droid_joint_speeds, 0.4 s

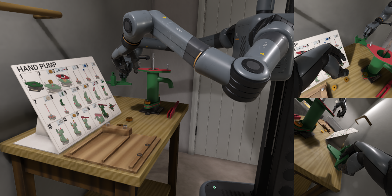R joints 55 54 -41 67 121 -63 -72, 694 -212 118, 21 31 -93, 20 91 35, 11, tips 18 34 122, 25 62 125, 6 61 126, -14 43 56. L joints 32 57 -12 112 85 -74 27, 576 177 211, -20 -45 -87, -92 39 1, 30, tips 16 -23 124, 26 -70 125, 6 -70 125, -13 -40 66. Torso joints 551. Base. Camera 396 1016 326, 13 -96 -26, -99 -14 1

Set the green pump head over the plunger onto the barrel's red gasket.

[0.08, 0.20, 0.08, 0.33, 0.01, -0.02, 0.31, 1.00, 0.000, 0.000, 0.000, 0.000, 0.000, 0.000, 0.000, 0.000, 0.000, 0.000, 0.000, 0.000, 0.00, 0.00, 0.00, 0.00, 0.00, 0.00, 0.00, 0.68, 0.000, 0.000, 0.000, 0.000, 0.000, 0.000, 0.000, 0.000, 0.000, 0.000, 0.000, 0.000, -0.001, 0.000, 0.000, 0.000]
